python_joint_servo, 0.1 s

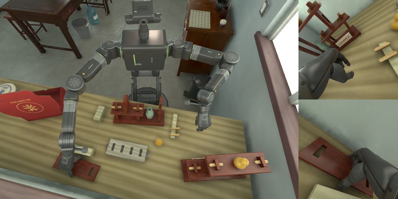R joints 95 35 -110 39 -93 42 -150, 725 -415 12, 0 0 -100, 96 -30 0, 67, tips 15 -10 124, 15 101 125, 6 43 74, -9 40 66, -22 39 60. L joints 98 71 -96 113 60 -60 52, 514 329 74, 0 0 -100, -100 -2 0, 11, tips 15 -28 125, 15 -65 126, 7 -43 74, -10 -40 67, -21 -39 59. Torso joints 217. Base. Camera 827 25 947, -51 0 -86, 2 100 -1
right.servo_j([1.656, 0.606, -1.916, 0.687, -1.621, 0.728, -2.615])
right.gripper.move(0.067)
right.move_thumb(0.015, -0.010, 0.124)
right.move_index(0.015, 0.101, 0.125)
right.move_middle(0.006, 0.043, 0.074)
right.move_ring(-0.009, 0.040, 0.066)
right.move_little(-0.022, 0.039, 0.060)
left.servo_j([1.717, 1.240, -1.679, 1.968, 1.050, -1.046, 0.906])
left.gripper.move(0.011)
left.move_thumb(0.015, -0.028, 0.125)
left.move_index(0.015, -0.065, 0.126)
left.move_middle(0.007, -0.043, 0.074)
left.move_ring(-0.010, -0.040, 0.067)
left.move_little(-0.021, -0.039, 0.059)
torso.move(0.217)
base.move(0.000, 0.000, 0.000)

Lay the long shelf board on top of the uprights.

right.servo_j([1.655, 0.605, -1.916, 0.686, -1.621, 0.728, -2.615])
right.gripper.move(0.062)
right.move_thumb(0.015, -0.004, 0.124)
right.move_index(0.015, 0.097, 0.125)
right.move_middle(0.006, 0.043, 0.075)
right.move_ring(-0.010, 0.039, 0.065)
right.move_little(-0.021, 0.038, 0.059)
left.move_middle(0.007, -0.043, 0.073)
left.move_ring(-0.010, -0.039, 0.066)
